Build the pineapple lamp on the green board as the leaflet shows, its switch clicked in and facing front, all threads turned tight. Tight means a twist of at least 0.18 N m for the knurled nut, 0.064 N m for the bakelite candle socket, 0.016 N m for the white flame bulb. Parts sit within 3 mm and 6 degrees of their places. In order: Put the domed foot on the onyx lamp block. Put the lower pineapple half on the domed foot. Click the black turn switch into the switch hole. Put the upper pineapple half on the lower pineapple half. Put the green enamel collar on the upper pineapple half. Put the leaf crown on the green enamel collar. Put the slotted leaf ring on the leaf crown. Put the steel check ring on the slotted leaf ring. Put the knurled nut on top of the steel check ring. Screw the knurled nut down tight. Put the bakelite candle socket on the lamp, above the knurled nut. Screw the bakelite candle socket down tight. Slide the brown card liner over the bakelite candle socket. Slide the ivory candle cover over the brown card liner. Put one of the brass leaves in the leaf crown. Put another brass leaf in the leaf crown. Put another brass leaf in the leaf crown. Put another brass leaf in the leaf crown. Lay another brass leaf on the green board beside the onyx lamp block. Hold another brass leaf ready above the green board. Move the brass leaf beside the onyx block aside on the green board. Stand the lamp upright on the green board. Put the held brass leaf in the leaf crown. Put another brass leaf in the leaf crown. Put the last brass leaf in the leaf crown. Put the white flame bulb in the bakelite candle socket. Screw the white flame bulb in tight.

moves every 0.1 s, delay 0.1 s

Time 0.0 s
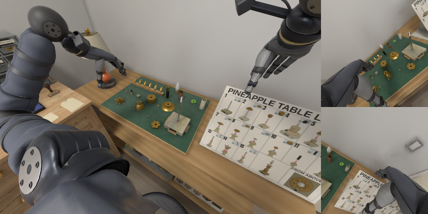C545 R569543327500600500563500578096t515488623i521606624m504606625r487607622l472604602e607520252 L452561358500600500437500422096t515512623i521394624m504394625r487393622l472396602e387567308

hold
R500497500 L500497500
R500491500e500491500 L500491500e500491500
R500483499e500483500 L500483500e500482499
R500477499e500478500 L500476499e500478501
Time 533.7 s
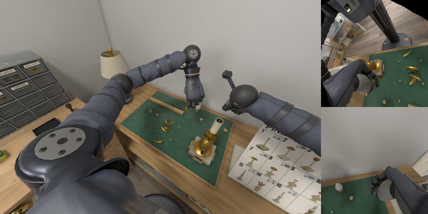C545 R581596351486591539594500533000t515542623i524550625m506551625r490542561l478540555e610556257 L536594354514597520497480598000t514461625i516445626m507457571r490460564l479460558e460566355

R495479473508492485500 L500494481506518496500e498488502
R497481471508493485500 L500494482506518496500e499491501
R498487468509494485500 L500495482505518496500e499495501
R498494466509495485500 L499495482505517495500e501499500
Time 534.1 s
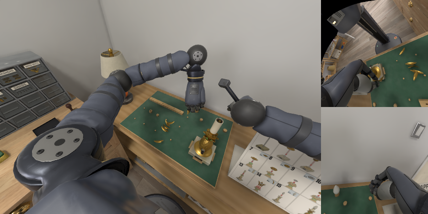C545 R579587340502586551587474541000t515543624i524550625m506551625r490542561l478540555e616550251 L537592346525594524522470593000t514461625i516445626m507457571r490460564l479460558e460562355

R499503466508497485500 L499495483505517495500
R499510466508499484500 L500494483505518495500
R497518467507501484500 L499496483504518495500e498490501
R496519469507503485500 L499495485504517495500e494485502
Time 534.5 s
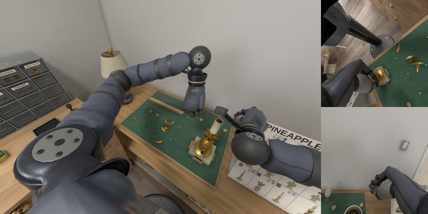C545 R579587326518576562576449540000t515543624i524550625m506551625r490542561l478540555e619551245 L537589338539589523543460581000t514461625i516445626m507457571r490460564l479460558e460562356

R495515478505503488500 L499496489503512496500
R495509488503503492500 L500498493501508497500
R491507495502500496500e496535499 L501498495500506498500
R493507494502500496500e498575478 L500499495501505498500
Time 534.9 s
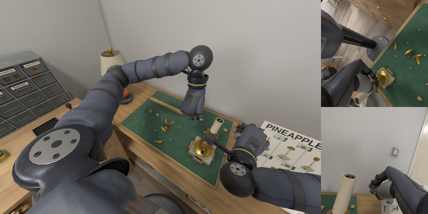C545 R578591316533566567567433533000t515543624i524550625m506551625r490542561l478540555e617555248 L537587333548586519555454570000t514461625i516445626m507457571r490460564l479460558e459558356

R501507490502503494500e495580470 L500498494501505498500
R503507488502504494500e491555478 L500498494501505499500
R498507489503504493500e488543484 L500498494502507498500
R492511486504505489500e480551481 L500497490502512495500
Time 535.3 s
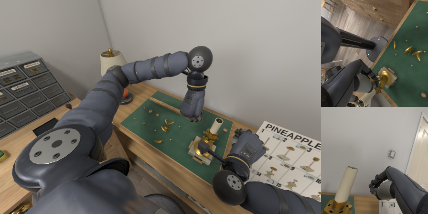C545 R576595312539562568563428530000t515543624i524550625m506551625r490542561l478540555e615583240 L537587331552584516559452565000t514461625i516445626m507457571r490460564l479460558e458558356

R489514482505505487500e477550480 L500496485502517494500
R489512482504505488500e480537484 L500495482502518493500
R492509486503504490500e485524489 L502496480502518493500
R494506492502503493500e490514493 L503496478502517494500
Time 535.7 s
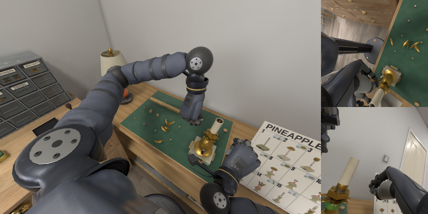C545 R573598305553551568552417521000t515543624i524550625m506551625r490542561l478540555e607602232 L538585324561579506567444549000t514461625i516445626m507457571r490460564l479460558e459558356

R497503497e494508496 L507500479501515495500
R499501499501500499500e498503499 L512507484500510496500
Re500500500 L515512491500505498500
L512511498500502499500
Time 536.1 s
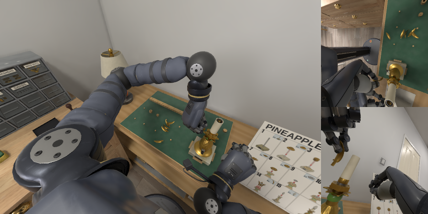C545 R572600303558546568547414518000t515543624i524550625m506551625r490542561l478540555e604606230 L541585315567574493571438533000t514461625i516445626m507457571r490460564l479460558e463560356

R500500500 L507507501
hold
hold
L499500500
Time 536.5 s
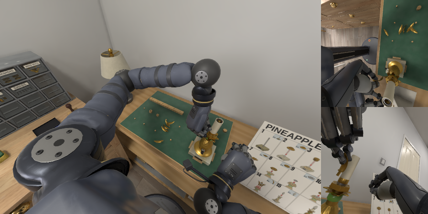C545 R572600303558545568547413518000t515543624i524550625m506551625r490542561l478540555e604606230 L545589315568573492571437531000t514461625i516445626m507457571r490460564l479460558e465562355

hold
hold
L500500500
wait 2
L502502501499499499500
L504504503498499499500
L506505504497498498500
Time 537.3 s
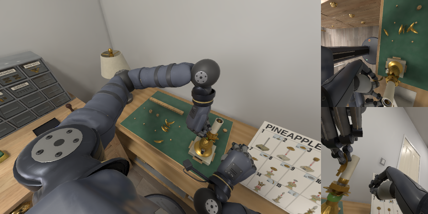C545 R572600303558545568547413518000t515543624i524550625m506551625r490542561l478540555e604606230 L545589315568573492571437532000t514461625i516445626m507457571r490460564l479460558e465562355

L506506504496498498500
L506506504496498498500
L505506504497498498500
L504504502497499498500
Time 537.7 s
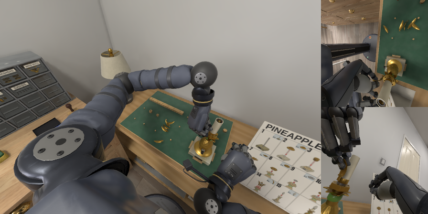C545 R572600303558545568547413518000t515543624i524550625m506551625r490542561l478540555e604606230 L547591317570571490568437537000t514461625i516445626m507457571r490460564l479460558e464565355

L503503501
hold
hold
L500499500500499499500
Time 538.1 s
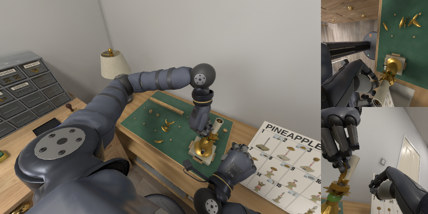C545 R572600303558545568547413518000t515543624i524550625m506551625r490542561l478540555e604606230 L549593318571569489567437540000t514461625i516445626m507457571r490460564l479460558e463567355

hold
L500500500500500500500
hold
hold
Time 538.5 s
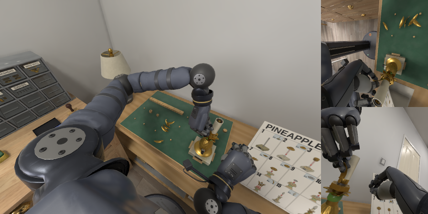C545 R572600303558545568547413518000t515543624i524550625m506551625r490542561l478540555e604606230 L549593318572569489566437540000t514461625i516445626m507457571r490460564l479460558e463567355

hold
L499501500
L499502500
L500503500
L500503499
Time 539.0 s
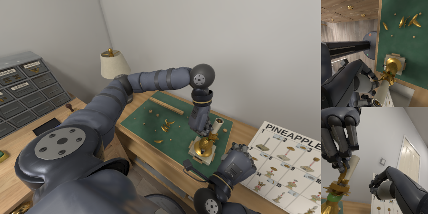C545 R572600303558545568547413518000t515543624i524550625m506551625r490542561l478540555e604606230 L549593318572569489566437540000t514461625i516445626m507457571r490460564l479460558e463567355

L500503499
L500503500
L500503500
hold
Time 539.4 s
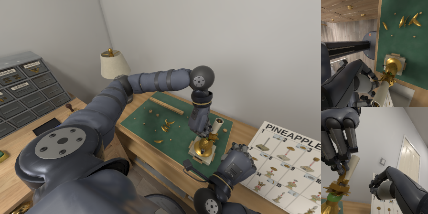C545 R572600303558545568547413518000t515543624i524550625m506551625r490542561l478540555e604606230 L549595318572569489566437540000t514461625i516445626m507457571r490460564l479460558e462568355

hold
hold
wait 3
L500502500
L500504500
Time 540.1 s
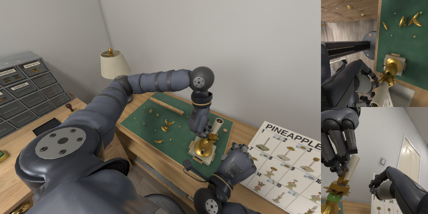C545 R572600303558545568547413518000t515543624i524550625m506551625r490542561l478540555e604606230 L549595318572569489566437540000t514461625i516445626m507457571r490460564l479460558e462568354

L499505500
L499504500
L500502500
hold
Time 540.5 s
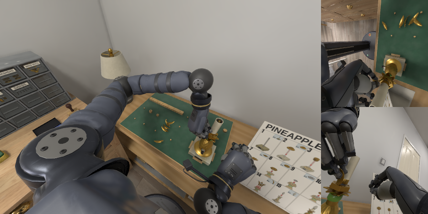C545 R572600303558545568547413518000t515543624i524550625m506551625r490542561l478540555e604606230 L549597318572569489566437540000t514461625i516445626m507457571r490460564l479460558e462569354

hold
L500501500t501497499i501503499
L499502500t500499500i500501500
L499502499t500501500i500499500
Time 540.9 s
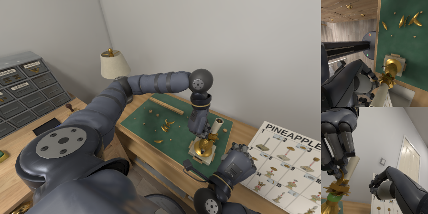C545 R572600303558545568547413518000t515543624i524550625m506551625r490542561l478540555e604606230 L549597318572569489566437540000t514461625i516445626m507457571r490460564l479460558e462569354

L499502499t500502500i499497500
Lt500502500i499496500
L499501499t500503500i499495500
L499501499t501510499i499491500m500500501r500500501l500500501
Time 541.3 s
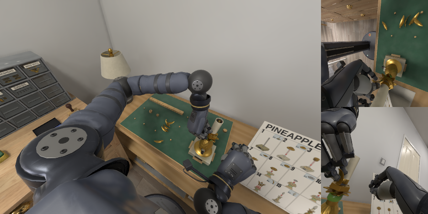C545 R572600303558545568547413518000t515543624i524550625m506551625r490542561l478540555e604606230 L548598317572569489566437540000t513465626i516442626m507457571r490460564l479460558e461569354

L498501499t501510498i499492499m500500502r500500502
L496498499t502506498i500495499l500500501
L494496500m500500502l500500501
L491495500t501499500
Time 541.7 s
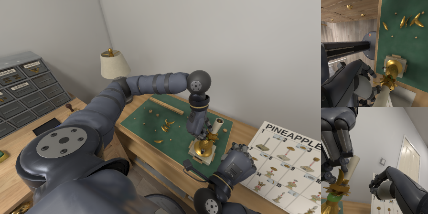C545 R572600303558545568547413518000t515543624i524550625m506551625r490542561l478540555e604606230 L547597317572569489566437540013t515474624i515435625m507456573r490460565l479460559e460569354

L489495500t500498501
L487493500
L485492499
L483492499
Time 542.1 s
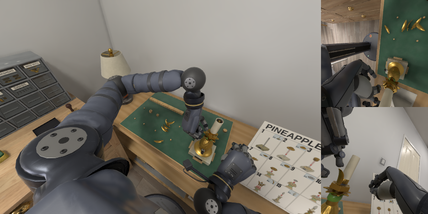C545 R572600303558545568547413518000t515543624i524550625m506551625r490542561l478540555e604606230 L542595317572569489566437540011t515472625i515435625m507456574r490460566l478460559e456568354

L483492499
L487493500
L492495500
hold
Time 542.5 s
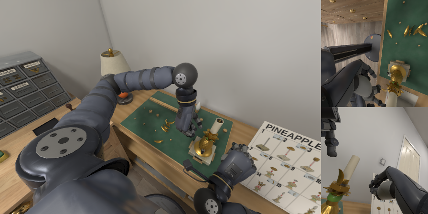C545 R572600303558545568547413518000t515543624i524550625m506551625r490542561l478540555e604606230 L536592317572569489566437540011t515472625i515435625m507456574r490460566l478460559e450566354

hold
L500500500
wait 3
R502497500499500501500e499502498 L496496501t500498499
R504493501498500504500e498504496 L491494502t500497499i500501500m500500499r500500499l501500499
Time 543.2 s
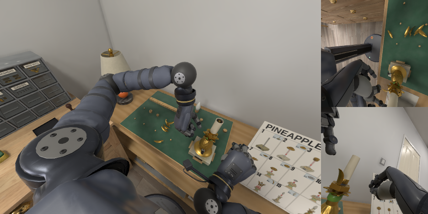C545 R572600303558546568547414518000t515543624i524550625m506551625r490542561l478540555e604606230 L535591317572569489566437540011t515472625i515435625m507456574r490460566l478460559e449566354

R507487502496500507500e498504494 L484498505500496502500t500499500i499500500m499500500r500500501l501501500
R509481504494499510500e497505494 L479505507500491505500t500499500i500501500m500500499r500500499
R511477506491497512500e495506494 L479510508499487508500m500500499l500500499
R513476508490496513500e498502500 L483513508498485510500m500500498r500500498
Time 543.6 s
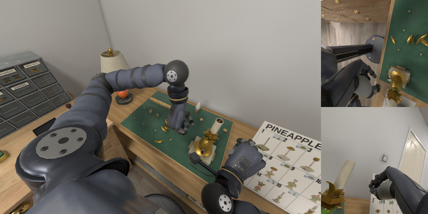C545 R575594304551557564557422525000t515543624i524550625m506551625r490542561l478540555e604607228 L527592319569572496565440546008t516469624i515435625m506456573r490460565l479461559e443564353

R513477509490494513500 L487514507498484510500m500500501r500500501l500500501
R512478509489493512500 L489514506498484510500i500501500m500500501r500500501l500500501
R510479509488491511500 L491514506498484510500m500500499r500499500l500500499
R507481509488490510500 L491514506498484509500r500500498
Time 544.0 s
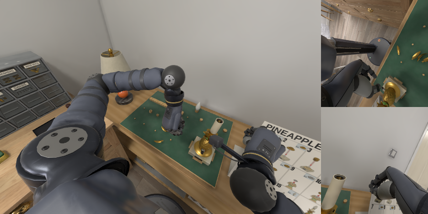C545 R579585308532576557567439543000t515543624i524550625m506551625r490542561l478540555e604606230 L521598323557582508561451563008t516469624i516436625m506456574r490460565l479461559e439565352

R506483509488489509500 L491514506497484509500t500499500
R505484509488488508500 L491515506496484510500m500500502r500500501l500500502
R503484509488487506500 L492515506496484510500i500501500m500500501r500500501l500500501
R501485508488487505500 L492515506495484509500
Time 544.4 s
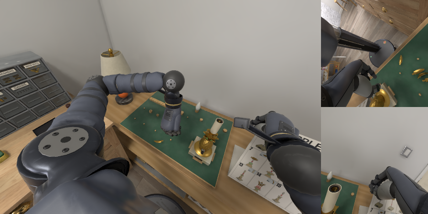C545 R581578312513588546565458564000t515543624i524550625m506551625r490542561l478540555e607600235 L517605326542590516550463579007t516468624i516437625m506457573r490460565l479461559e438566352

R500486507489486504500e507482512 L492515507495485509500m500500499r500500499l500500499
R498487506490485503500e512477507 L492516507495485509500m500500501r500500501l500500501e496501499
R496487504490484502500e518470502 L492516507494485509500m499500500r499500500l501500500
R495488503491484501500e519466499 L492516507493485509500t499501500m500500502r500500502l501500501
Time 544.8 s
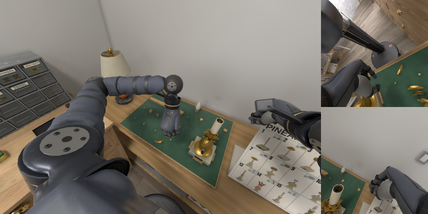C545 R580572314500595531550473582000t515543624i524550625m506551625r490542561l478540555e610592240 L513612329525595517534475591006t516468624i516437625m506457573r490460565l478461559e436567351

R493489502492484500500e518466497 L492517507493485508500m500500501r500500501
R490490501492483500500e515468497 L491518507493484508500l500500501
R488491500493483499500e508476501 L491520508493485508500
R486492499494483498500 L491522508492486507500
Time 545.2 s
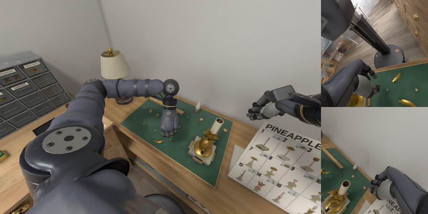C545 R576568314494598518528484595000t515543624i524550625m506551625r490542561l478540555e618577240 L508620332509599510514489598007t515469624i516437625m506457574r490460566l479461560e434569350

R484493499495482498500 L492522507493488505500
R482494499496482498500 L494522506495491504500
R480496497496482497500 L495523504497494503500
R478498496497482496500 L497523502498497501500
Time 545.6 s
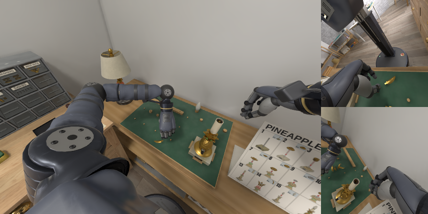C545 R569565313494599509501491600000t515543624i524550625m506551625r490542561l478540555e617572243 L505630335500600501498499600007t515469624i516437625m506457574r490460566l479461560e432572348

R475500496498482496500 L498518501
R473502495499482496500 L499512500
R469505494500482496500 L500505499500500500500
R466509494501482495500 L501501499
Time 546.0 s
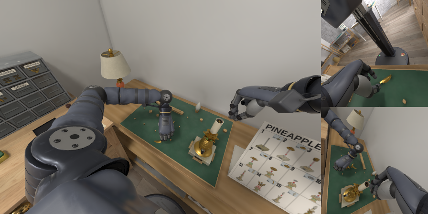C545 R558565311499600506474494596000t515543624i524550625m506551625r490542561l478540555e614571248 L504637335500600500496500600007t515469624i516437625m506457574r490460566l479461560e432575347

R462513493503482495500
R460517492504483495500
R460522491504485495500e492505508
R463525491504487496500e495501505
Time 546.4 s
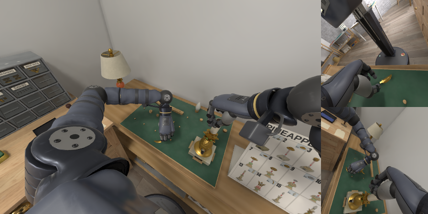C545 R542572308505599510449494586000t515543624i524550625m506551625r490542561l478540555e610573254 L504637335500600500496500600007t515469624i516437625m506457574r490460566l479461560e432575347

R471524492504491497500e496505503
R478520494504494498500
R486514496502496499500
R492509498501498499500
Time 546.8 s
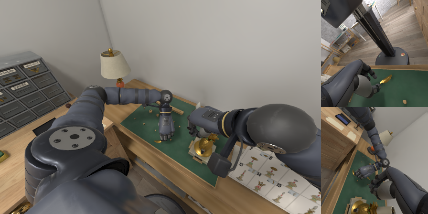C545 R530581306508598517438492578000t515543624i524550625m506551625r490542561l478540555e607575256 L504637335500600500496500600007t515469624i516437625m506457574r490460566l479461560e432575347

R496505499
L500500500
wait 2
Rt500501499i499501500m500497498
Rt500489502i502513503m499492492
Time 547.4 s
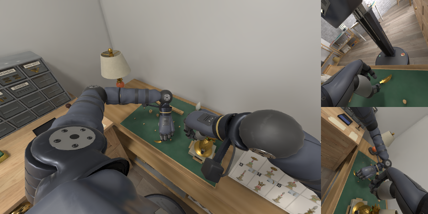C545 R528583305509598517438492578000t515543624i524550625m506551625r490542561l478540555e606576256 L504637335500600500496500600007t515469624i516437625m506457574r490460566l479461560e432575347

Rt499471504i498534504m499486475r500499501l501500501
Rt498458502i496543501m500490459r500500502l500500502
Rt501460498i493536497m501501460r499501503l501499503
Rt501473496i495523495r500500503l500499503
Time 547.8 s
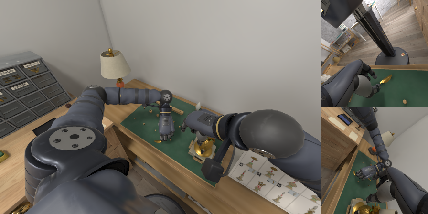C545 R528583305509598517438492578040t514508627i522589628m505537590r490541562l478540556e606576256 L504637335500600500496500600007t515469624i516437625m506457574r490460566l479461560e432575347

Rt501485496i495512496r500500502
Rm500502498l500500502
Rr500499501
Rt500506501i499497501r500499502
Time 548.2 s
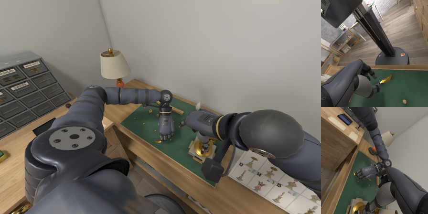C545 R528583305509598517438492578069t515488623i516603625m506543574r490541565l478539559e606576256 L504637335500600500496500600007t515469624i516437625m506457574r490460566l479461560e432575347

Rt500515501i499489500r500499501 L500503500
Rt500516501i500488500 L499507499
Rt500513500i500490499 L499511498
Rt500513500i500489500 L499513499
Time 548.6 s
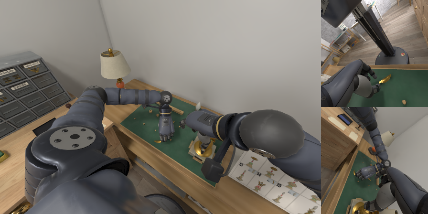C545 R528583305509598517438492578048t515503624i515590625m506544574r490540566l479539560e606576256 L504639335500600500496500600007t515469624i516437625m506457574r490460566l479461560e432576347

Rt500514500i500487500 L500513500
Rt500513500i500487500 L500511500
Rt500510500i500488500 L500508499500499500500
Rt500508500i500495500 L500506499
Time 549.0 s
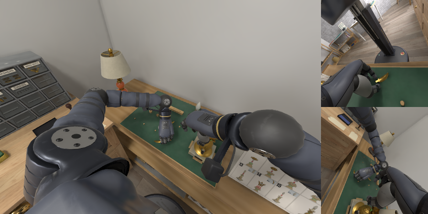C545 R528583305509598517438492578026t515519624i515576625m506544574r490540566l479539560e606576256 L504644334500600499496501600007t515469624i516437625m506457574r490460566l479461560e433578346

Rt500501500i500495500 L500503500
Rt500502500i500496500 Li499499500
Rt500502499i500496499l500500499 Lt500499500i499501500m500500499r500500499l500500499
Rt500502500i500498500 Li500501500m500500498r500500498l500500498
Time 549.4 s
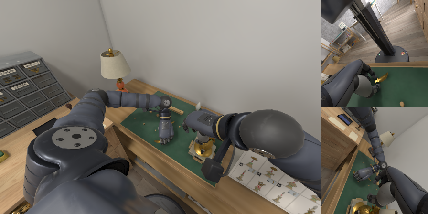C545 R528583305509598517438492578018t515523624i515569625m506544574r490540566l479539560e606576256 L504645334500600499495501600007t515469624i515437625m506457574r490460566l479461560e433578346

Rt500504499i500495499
Rt500501500i500500501l501500500
Rt500504499i500496499 Lt500497499i500502499m500500499r500500499
Rt500499501i500502501 Lt500494499i500505499m500500497r500499498l500499498
Lr500500497
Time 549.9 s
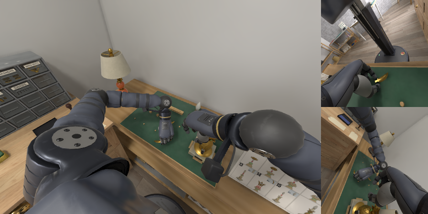C545 R528583305509598517438492578013t515527624i516567625m506544574r490540566l479539559e606576256 L504645334500600499495500600006t515469624i516438625m506457572r490460564l478461558e433578346

L500500500m500500497r500500497l501499498
Ri499500500 Lt500495499i500502499m500500497r500500497l501499498
Li500502499m500500497l500499498
Lr500499498l500500498
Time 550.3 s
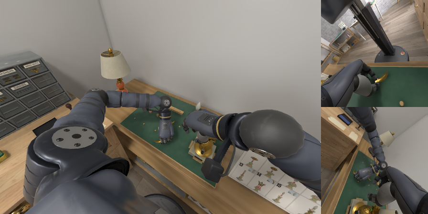C545 R528583305509598517438492578015t515525625i515568626m506544574r490540566l479539559e606576256 L504645334500600500495500600000t515464623i516443624m507456568r490460561l479459555e433578346

Lt500499500m500499499
Lt500501500i500499501
Lm500500501r499500501l500500501
hold
